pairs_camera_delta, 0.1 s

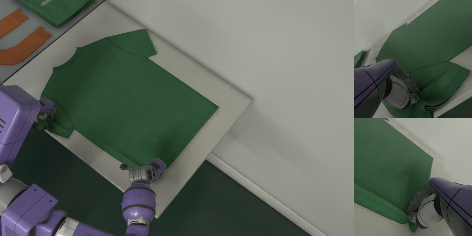R -100 227 1818, -11 50 86, 59 -66 46, 0, tips 12 45 122, 22 53 126, 4 56 125, -12 49 122. L -541 2 1891, -11 49 86, -60 66 -45, 0, tips 16 -45 122, 23 -53 126, 4 -51 125, -12 -47 122. Base. Camera 2507, 11 -49 -86

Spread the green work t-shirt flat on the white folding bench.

R: position x=+1 y=+0 z=-1 rotation rx=-0.2 ry=-0.1 rz=+0.1 thumb thumb_x=+6 thumb_y=+24 thumb_z=-12 index index_x=-2 index_y=-17 index_z=-8 middle middle_x=+1 middle_y=-9 middle_z=-4 ring ring_x=+0 ring_y=+0 ring_z=+0 | L: position x=+1 y=-3 z=-3 rotation rx=+0.0 ry=-0.2 rz=+0.1 thumb thumb_x=+2 thumb_y=-24 thumb_z=-12 index index_x=-4 index_y=+18 index_z=-8 middle middle_x=+1 middle_y=+8 middle_z=-4 ring ring_x=+0 ring_y=+0 ring_z=+0
